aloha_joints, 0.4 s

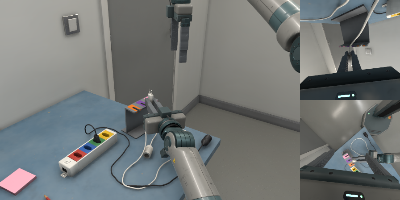R joints 0 111 17 119 -64 94 -147, 403 -484 312, 0 0 -100, 0 100 0, 128. L joints 48 -8 -76 84 29 -13 14, 508 -438 146, 20 -98 0, 98 20 3, 13. Torso joints 711. Camera 602 340 577, -11 -87 -48, -99 12 0
[0.834, -0.146, -1.321, 1.474, 0.510, -0.222, 0.236, 0.10, -0.002, 1.931, 0.298, 2.070, -1.115, 1.642, -2.571, 1.00, 0.711]

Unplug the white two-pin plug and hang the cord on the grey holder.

[0.841, -0.151, -1.331, 1.463, 0.534, -0.210, 0.249, 0.00, -0.002, 1.931, 0.298, 2.071, -1.115, 1.642, -2.571, 1.00, 0.711]
